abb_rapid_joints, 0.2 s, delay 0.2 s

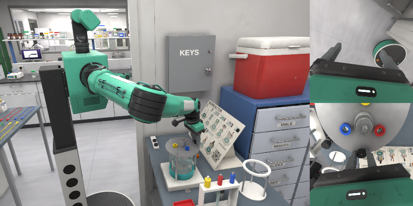R joints 97 82 -117 117 -108 61 -138, 487 -461 209, 22 -1 -98, 5 100 0, 26. L joints 7 64 -7 86 64 -88 0, 482 627 130, 0 0 -100, 0 -100 0, 110. Torso joints 825. Base. Camera -71 -1137 736, 41 84 -35, 90 -44 -2
T_ROB_R: MoveAbsJ [96.9,82.5,-117.3,116.5,-107.6,61.5,-138.4], vmax, fine, tool0;
T_ROB_R: g_MoveTo 26.3;
T_ROB_L: MoveAbsJ [6.5,63.6,-7.1,86.2,63.9,-88.5,-0.2], vmax, fine, tool0;
T_ROB_L: g_MoveTo 110.0;
Set_torso [825.0];
Set_base [0.0,0.0,0.0];

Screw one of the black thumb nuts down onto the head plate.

T_ROB_R: MoveAbsJ [96.8,81.7,-117.3,115.8,-106.6,62.2,-138.7], vmax, fine, tool0;
T_ROB_R: g_MoveTo 37.3;
